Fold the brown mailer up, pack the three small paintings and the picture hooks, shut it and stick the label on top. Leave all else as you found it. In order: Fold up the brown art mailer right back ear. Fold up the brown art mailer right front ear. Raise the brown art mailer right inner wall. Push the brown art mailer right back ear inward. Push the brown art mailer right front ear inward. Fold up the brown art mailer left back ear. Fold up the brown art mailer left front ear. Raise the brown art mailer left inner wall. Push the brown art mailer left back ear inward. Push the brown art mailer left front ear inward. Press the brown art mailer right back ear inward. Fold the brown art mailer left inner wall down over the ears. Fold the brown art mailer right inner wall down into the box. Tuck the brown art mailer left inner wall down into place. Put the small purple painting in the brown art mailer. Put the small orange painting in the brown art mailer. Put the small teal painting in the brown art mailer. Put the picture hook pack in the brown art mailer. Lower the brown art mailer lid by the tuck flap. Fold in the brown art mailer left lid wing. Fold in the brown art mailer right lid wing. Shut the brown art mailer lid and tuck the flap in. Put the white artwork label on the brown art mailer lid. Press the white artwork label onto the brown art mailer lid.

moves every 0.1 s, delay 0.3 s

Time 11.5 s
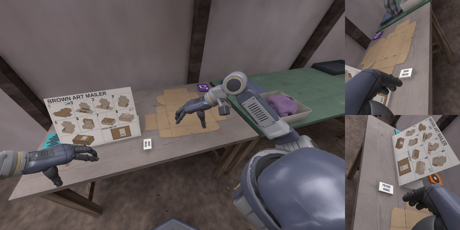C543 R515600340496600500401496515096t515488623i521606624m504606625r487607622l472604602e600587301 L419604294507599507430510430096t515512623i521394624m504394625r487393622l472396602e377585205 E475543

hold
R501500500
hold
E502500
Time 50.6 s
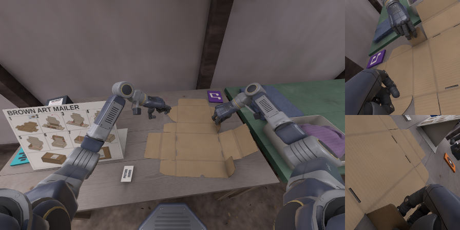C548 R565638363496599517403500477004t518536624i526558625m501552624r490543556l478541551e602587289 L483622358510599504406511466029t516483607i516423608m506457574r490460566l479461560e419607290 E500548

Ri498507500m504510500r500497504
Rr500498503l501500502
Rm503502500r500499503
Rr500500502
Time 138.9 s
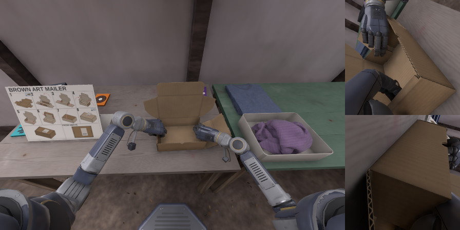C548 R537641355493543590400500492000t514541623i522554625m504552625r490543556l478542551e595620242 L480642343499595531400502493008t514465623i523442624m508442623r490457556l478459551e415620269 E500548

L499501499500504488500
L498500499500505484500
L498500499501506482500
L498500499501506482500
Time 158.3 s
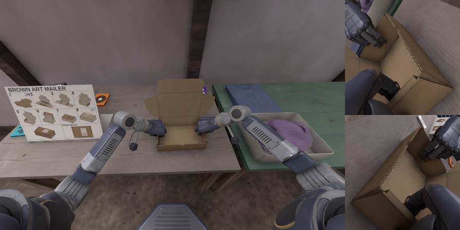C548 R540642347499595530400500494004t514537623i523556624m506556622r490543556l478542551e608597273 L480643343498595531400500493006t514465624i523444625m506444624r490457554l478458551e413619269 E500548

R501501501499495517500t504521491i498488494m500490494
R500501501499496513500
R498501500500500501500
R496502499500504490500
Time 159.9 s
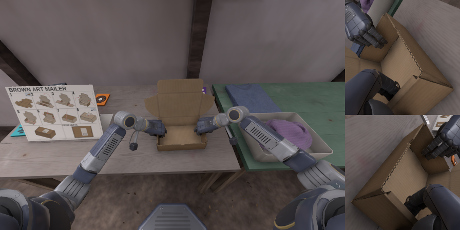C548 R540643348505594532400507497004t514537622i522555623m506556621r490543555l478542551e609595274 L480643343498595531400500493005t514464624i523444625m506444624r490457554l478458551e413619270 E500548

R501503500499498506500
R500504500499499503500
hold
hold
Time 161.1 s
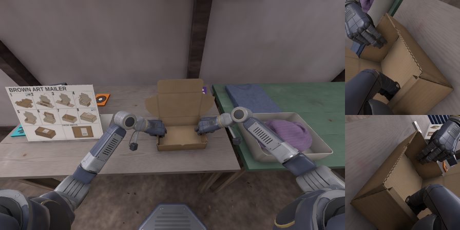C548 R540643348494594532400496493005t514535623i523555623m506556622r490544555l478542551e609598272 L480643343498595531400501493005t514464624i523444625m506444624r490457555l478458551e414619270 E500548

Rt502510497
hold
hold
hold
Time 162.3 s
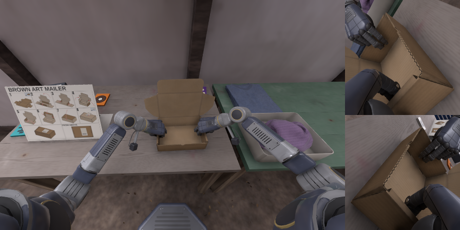C548 R540643347499595532400501494007t514535623i523556624m506557623r490543554l478542551e609597272 L480642343498595531400500493005t515464624i523444625m506444624r490457554l478458551e413619270 E500548

Rt501507498i500498499 Lt502492498m500503499
R501503499498500502500t500502499i500499500m500499500r500500501e500499501 L500502499499501499500t501497500i500501500m500501500
R501502499498500503500t500499500i500501500m500501500r500500501 L500501500499501498500t500501500i500499500m500499500r500500501
R502500499498499504500t500498500i500502500m500503500r500499500 L501499501499502496500t500502500i500497500m500498500r500499500
R502498500499499505500t500497500i500504500m500505500r500499500 L501497501500502495500t500503499i500496500m500496500r500500499
R502497500499499504500t501496500i500505500m500505500r500500499 L500497501500502497500t500503500i500496500m500496500r500500499
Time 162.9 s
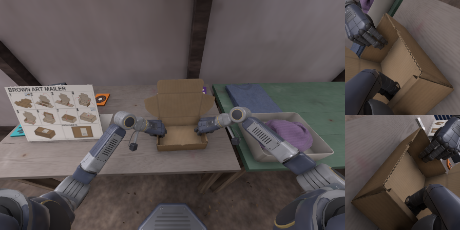C548 R540643347498595532400500494007t514535624i523556624m506557623r490544555l478542551e609597272 L480643343499595531400501493006t514465625i523444625m507444624r490457555l478458551e413619269 E500548

R501497499t501491500i501511501m500510501r500500503l501498504 L499497500500501498500t500511499i500487500m500486500r500500503l501502503
R499494499i501510501m500509502r500499504l500499503 L500495499t501512499i500486499m500486500r500502505l501503504
R499489499i500508501r500498507l501498506 L500491499i500487499m500491501r500503508l500501503
R499480499t500497500m500504501r500499504 L499482499500500501500t501502500i500492500m500498501r500501504l501502503
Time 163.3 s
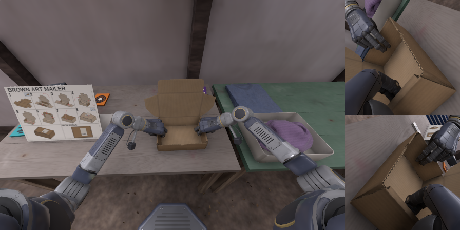C548 R541642346493595530400495492015t514531624i523560624m506561623r490543555l478542551e608598270 L480642343504595531400506496015t514469625i524439625m507440624r490457554l478458551e413619268 E500548

R500472498500501499500i500502500r500497504l500500503 L498473498r500503504l501502503e491488514
R504466494497503500500r500498504l500500502 L496466494498497500500i500502501r500501503
R509462488494505501500e512480499 L493462488494495499500t500496500i500499500m500501500r500501504l500500503
R514458483490508502500e514478495 L488458482490492497500t500488498i500504500m499505499r500499501l500499501
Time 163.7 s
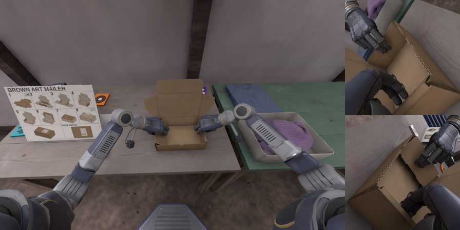C548 R540637347492595530400494492032t515523624i524570625m506570625r490541561l478539556e609596271 L480637343505595531400506496040t515480624i524424625m507427625r490459561l478460555e412618270 E500548

R517457479488510503500r500501501l501500501e514477492 L484456477488490496500t501480495i499508498m499509497r500499498l500499499
R519456477487511503500r500501501 L482455475487489495500t500502500i500504500m500499500r500500501l500499501
R518457478487511503500 L482457476487490495500i500502501
R514465482489508503500 L485465480489492496500
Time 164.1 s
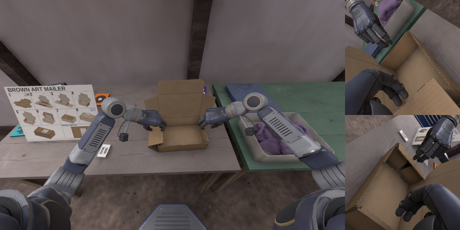C548 R544621342493597522400493501034t514523624i524571625m506571625r490539565l478539558e614588270 L477621338505597523401508489034t515476624i524424625m506429625r490460565l479462558e408612275 E500548

R511475487492506502500 L490475485492494498500
R506487493495503501500 L495487492495496499500
R501496498498501500500e502494500 L498496497
hold
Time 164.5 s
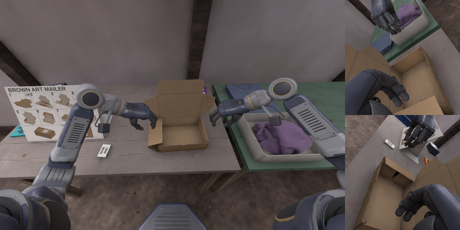C548 R552604333491599506402490517034t514522624i524571625m506571625r490540566l479539559e619580266 L470603328509599507404511473032t515476624i523428626m506429625r490460566l478461559e403607278 E500548

hold
hold
R500500498
hold
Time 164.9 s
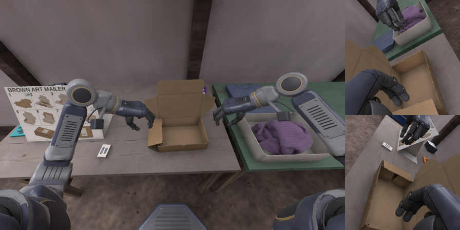C548 R553600331490599502403490521034t514522624i524571625m506571625r490540566l479539559e620577265 L469600326510599503406511469034t515477624i523429626m506429625r490460566l479461559e402605278 E500548

R500500499 L499500499
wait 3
R497505502502498500500t501502500m500499500 L498508506502504493500t500505500i500495499m500495500
R494511506504496499500t501511498i499495499m500495498r500500499l500500499 L496518514503507485500
R490518510507495498500t501502500i500499500m500499500r500500501l500499500 L494529524504511477500i500496500
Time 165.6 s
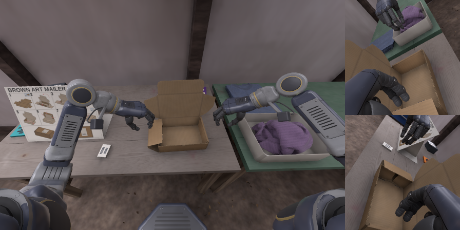C548 R553601331490600502403490520034t514522624i524571625m506571625r490540566l479539559e620577265 L469600326510599503406511469034t515477624i523429626m506429625r490460566l479461559e402606278 E500548

R487522513509493498500t501512498i499494499m500494499r500500499l500500499 L493537530506513471500
R487524514509492498500t500496502i500500501m501500502r500500501l500500501e492511511 L493540527506511472500e518518488
R487524515509492498500t500505499i500497499m500497499r500500499l501500500e492510510 L495537519505508478500
R487524514510492498500t499494502i501502501m500502501r500500501l500500501e491512510 L496531510504505485500
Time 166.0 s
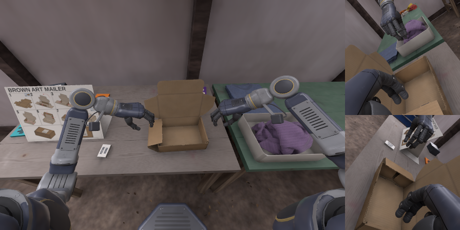C548 R551605334491599507402490515025t515529623i523568625m506568624r490540565l479539559e619580267 L468607332530595504407531479043t515482624i523424625m506424625r490460566l479461559e406614272 E500548

R488525513510492498500e491513508 L498527502502502490500
R489524513509493498500t500495501i500502501 L498525498501500493500
R490523512508494498500 L498524498501500494500
R493523507505495499500 L498520499501500494500
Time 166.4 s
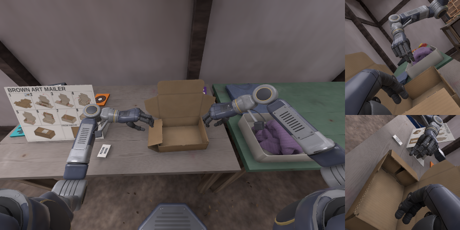C548 R545616341493598519400492502021t515530623i524566625m506566624r490540565l479539559e615585271 L467622341562579504422562494044t515482624i523424626m506424625r490460566l479461559e413620268 E500548

R496522503 L499514499500500496500
R498521500501499500500 L499507499
R500521499e497508497 L500501499500500500500
R500521498e497508496
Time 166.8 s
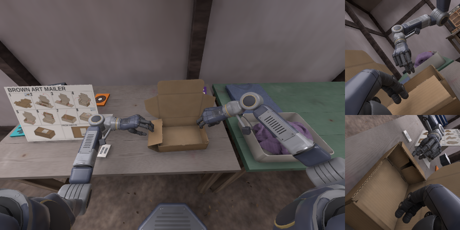C548 R541627346493595529400495491028t515526624i524568626m506568625r490540566l478539560e611591274 L467632341570571505429570495044t515482624i523424626m506424625r490460566l479461559e417622265 E500548

R500520499e496508497 L500499499
R500516499
R500511499
R500506499
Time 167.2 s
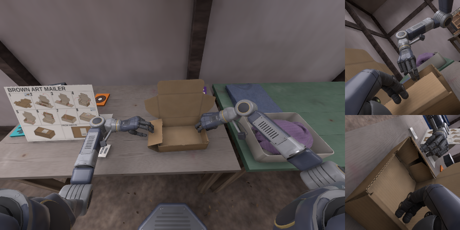C548 R541636347492595530401495490028t515525624i524568626m506568625r490540566l478539560e610595272 L467634341571570505430571494044t515482624i523424626m506424625r490460566l479461559e417623265 E500548

hold
hold
Rt500506500i500495500m500495500
hold
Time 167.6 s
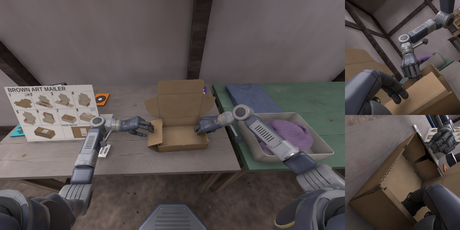C548 R541642347492595530401495490028t515525624i524568626m506568625r490540566l478539560e608597271 L467634341571571505430571494044t515482624i523424626m506424625r490460566l479461559e417623265 E500548

Rt500506500i500494500m500495500
Rt500505500i500494500m500495500
Rt500504500i500494500m500495500
Rt500504500i500494500m500495500
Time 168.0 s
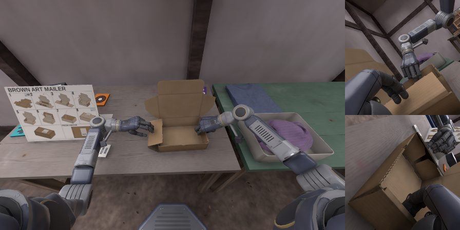C548 R541642347492595530401495490019t515530624i524564626m506564625r490540566l478539560e609597271 L467634341571571505430571494044t515482624i523424626m506424625r490460566l479461559e417623265 E500548

Rt499500500i500494500m500495500
R500501499t500499500i500494500m500495500
Ri500499500m500495500
Rt500503499i500497499m500499499
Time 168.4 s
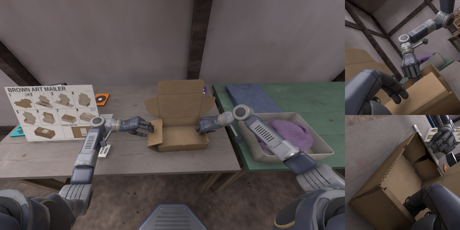C548 R541642347493595530401495490010t515534625i524557626m506558626r490540566l478539560e609597271 L467634341571571505430571494044t515482624i523424626m506424625r490460566l479461559e417623265 E500548

Rt500507498i499496498m500498498r500500499l501500499
Rt501511497i499493498m500496497r500500497l501500497
Rt501513496i498493497m500495497
Rm500495498r500500497
Rr500500497l501500498
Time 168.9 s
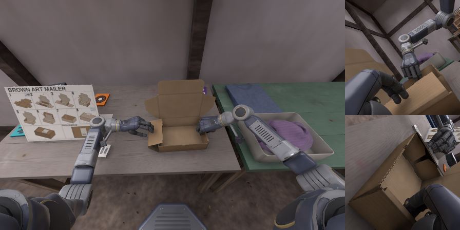C548 R541642347492595530401495490007t515533624i524555626m506555625r490540566l478539559e609597271 L467634341571571505430571494044t515482624i523424626m506424625r490460566l479461559e417623265 E500548

Rt501508498i499495498m500497499l501501498
R500501499r500500497l501501498
R500502499r500500497l500500498
R500503499t501509498l500500498
R500504499t501510497i499494498m499496498r500501498l500500498
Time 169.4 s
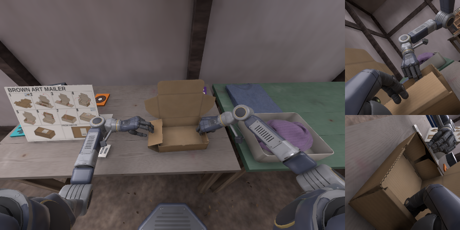C548 R541642347492595530401495490006t515534624i524554625m507555625r490540561l479540555e608597271 L467634341571571505430571494044t515482624i523424626m506424625r490460566l479461559e417623265 E500548

R500505499t502511497r500501498l500501498
R500507499t502512496i498493498
Rr499501499
Rl500501499
Rr499501499
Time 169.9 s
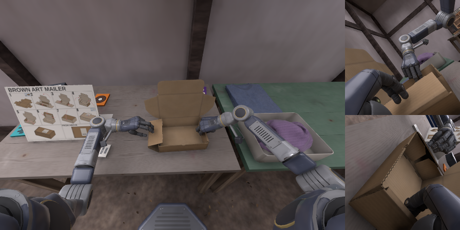C548 R541642347492595530401495491005t515535624i524554625m506555624r491541558l479540552e608598271 L467634341571571505430571494044t515482624i523424626m506424625r490460566l479461559e417623266 E500548

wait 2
Rr500502499 L506499500
L512498501
L516498501
L517498501500500502500
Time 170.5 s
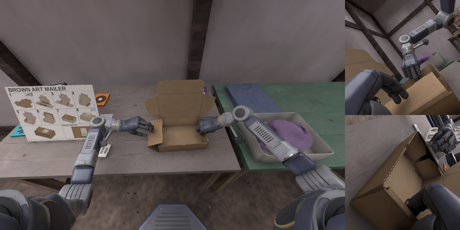C548 R541643347492595530401495491005t514535624i523554626m506555624r490542556l478542551e608598271 L467634341571571505430571494044t515482624i523424626m506424625r490460566l479461559e417623266 E500548

L519498501500500505500
L520498501500500508500t500500501
L519499501499499512500
L518499501499499515500
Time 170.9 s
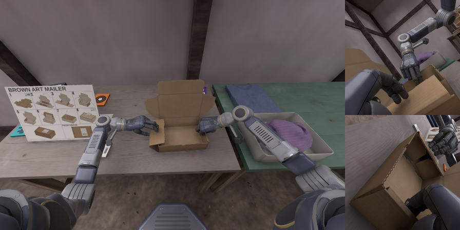C548 R541643347492595530401495491005t514535624i523554626m506555624r490543556l478542551e608598271 L474634342569572505428569494044t515483624i523424626m506424625r490460566l479461559e419623266 E500548

L515498500499500516500e492492511
L511498500499500515500
L506498500500500509500
Rt504512497i499493497m500497499 Lt500497499
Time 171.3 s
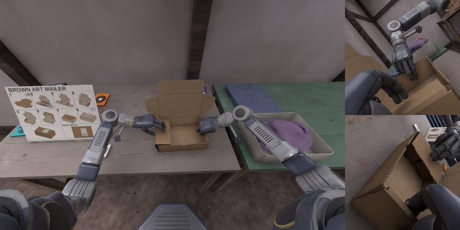C548 R541643347492595530401495491005t514535624i523554626m506555624r490543556l478542551e608598271 L481634342554584504416554493045t515484625i523424626m506424625r490460566l479461559e419622269 E500548

hold
hold
L501502500501500507500t500499500i500509500m500508500
L503504499503500514500t500496500i500502500m500501500
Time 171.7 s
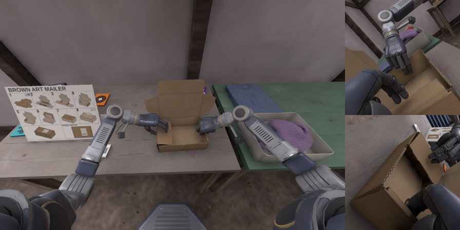C548 R541643347492595530401495491005t514535624i524554626m506555624r490543556l478542551e608598271 L483633342544590504410544493046t515484625i523424626m506424625r490460566l479461559e417620272 E500548

L504505499505499516500t501487498i500505499m500505499r500499498l500500499
L503507498507499516500t501480496i499505498m500504498r500500497l501500497
L503508498508499517500t501484497i499507498
L503508498508498517500t501486497i499511498m500507498r500500497
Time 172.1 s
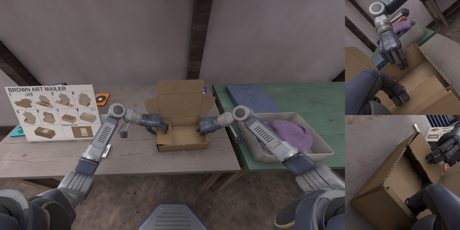C548 R541643347492595530401495491005t515535624i524554625m506555624r490543556l478542551e608598271 L483635342532595506405532494040t515483624i524428626m506427625r490460566l479461559e416619273 E500548

L504509497508498516500t501487498i499510498m500506499r500500497l500500498
L504510497508497514500t501486497m500506499l500500498
L503510497508497512500t502484496i500506499m499505499r500499498l500500498e499501499
L503510497506498509500t502482495i500505499m499505499r499499498l500499498
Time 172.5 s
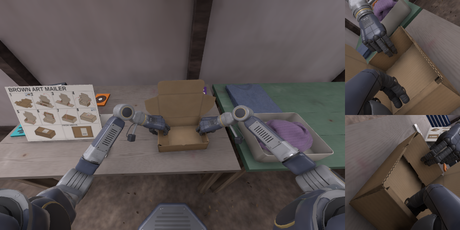C548 R541643347493595530401495491005t515534624i524554625m506555624r490543556l478542551e608598271 L483637343510598516401511494025t515473623i523433624m506432623r491460563l479461557e415617275 E500548

L501509499504499506500t503481495m500505499
L501507499502500503500t503480494i500505499m500505499r499499498l500499498
Rm500498500 L501505499501500501500r500499498
Lt503487497i500502501m500501501r500499498l500499498
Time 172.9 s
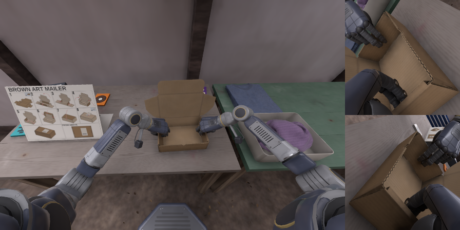C548 R541642347493595530401495491005t515534624i524554625m506555624r490543556l478542551e609598272 L482640342490595528401492489012t514468622i523442623m506440622r490459560l479460554e415617275 E500548

Lt502494499i500497502m500498502r500499498
Lt502498500i500496502m500497502
Lt502500500i501495501m500496501r500499499
Lt501501501i501496501r500499500
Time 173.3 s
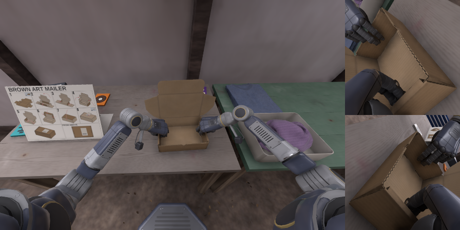C548 R541642347493595530401495491005t515535624i524554625m506555625r490543556l478542551e609598272 L481641342488594530401491489007t514465622i523443623m506443622r490458557l478459552e415618274 E500548

Lt501501501m500497501r500500502l501501501
Lt501501500i500498500m500497501r500501503l501501502
R500505499 Lm500497501r500501504l501501503
Lt501500500r500501503l500501503
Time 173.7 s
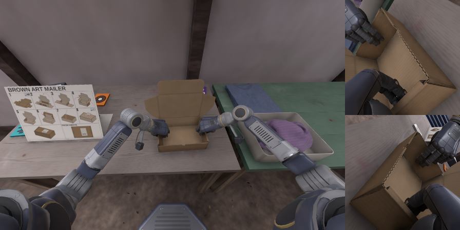C548 R541642347492595530401495491005t515535624i524554625m506555625r490543556l478542551e608598271 L482642342488595530401491489017t515470624i524438625m506439623r490457556l478459551e415618274 E500548

Lr500501503l500501503
L500500500i500501500
Lt501495499i500504500m500502500r500500502
L499500500t501485496i499509498m500506498r499500500
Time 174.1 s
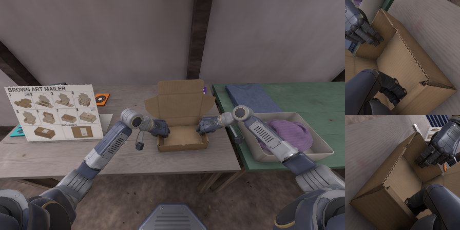C548 R541642347492595530401495491005t515535624i524554625m506555625r490543556l478542551e608598271 L482642342488595530401491489021t515472624i524436625m506436624r490459561l478460555e415618274 E500548

Lt503475491i498513496m500511496r500499498l501499498
L499500499t503473489i498514495m500511495
L500500499t503473489i498511496m500509496r500499497l501499498
Rt505512496i498492497m500497499 Lm499507497r500499498l500499498
L501499499500501498500i499508497m499507497r500499498l500500498
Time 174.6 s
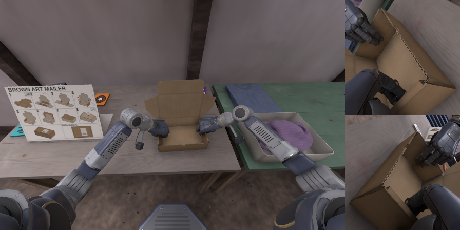C548 R541642347492595530401495491005t515535624i524554625m506555625r490543556l478542551e608598271 L482642342488595530401491489014t515468624i523439625m506439624r490459562l478461556e415618274 E500548

L500499499500502493500t502476490i499509497r500499498l500500498
R500505499 L500499499501504488500t502475490i499510497m500509497r500500498l500499498
L499498499501505485500i498511496m500510496r500500498
L499498499501506483500
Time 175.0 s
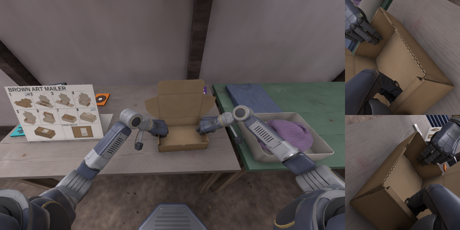C548 R541642347493595530401495491005t515535624i524554625m506555625r490543556l478542551e608598271 L481642342488595530401491490004t516463623i522444623m506444622r490457559l479459553e415618273 E500548

L498499499501506481500m499511494
L498499499502505482500
L499498500502505484500
L500498500501504487500
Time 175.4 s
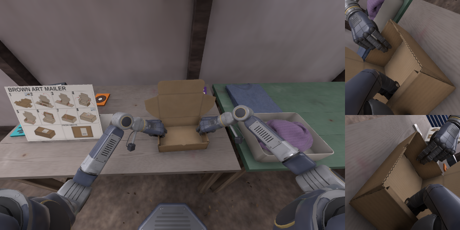C548 R541642347492595530401495491005t515535624i524554625m506555625r490543556l478542551e608598271 L481642342510595531401511496004t516463623i523444624m506444623r490457556l478458551e415622266 E500548

L501499500
L502501499499500500500
L503501499499497508500
L505502499499495514500t501477490m500513492
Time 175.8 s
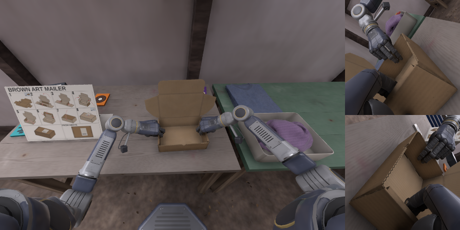C548 R541642347492595530401495491005t515535624i524554625m506555625r490543556l478542551e608598271 L480641342531590532405531503004t516463623i523444624m506444624r490456557l478458551e418624261 E500548

L505503499498495516500e492491514
L505504499498496514500
L503504499499498508500
hold
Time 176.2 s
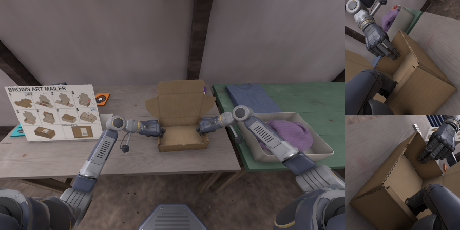C548 R541643347493595530401495491005t515535624i524554625m506555625r490543556l478542551e608598271 L480642342522592532403523500004t516462623i523444625m506443624r490457555l478458551e417624262 E500548

hold
L503503499498498507500i499510496
L504502499498496513500
L504502499499496515500
